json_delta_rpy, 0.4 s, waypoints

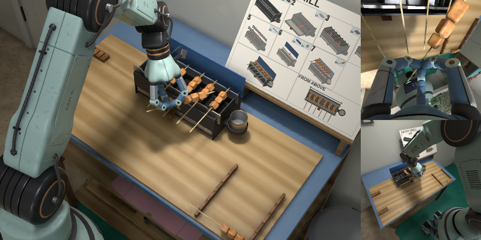R 423 -12 166, -22 -36 -91, -47 -77 42, 0, tips 0 -8 132, 6 5 132, -6 5 132. Base. Camera -260 -525 1242, 49 34 -80, 58 -82 0

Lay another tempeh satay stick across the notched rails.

{"arm": {"position": {"x": 43.1, "y": 83.4, "z": -2.2}, "rotation": {"roll": -0.1, "pitch": -0.2, "yaw": 21.5}, "thumb": {"thumb_x": 0.0, "thumb_y": 3.0, "thumb_z": -1.8}, "index": {"index_x": -3.1, "index_y": -3.0, "index_z": -3.0}, "middle": {"middle_x": 2.6, "middle_y": -3.1, "middle_z": -2.1}}}
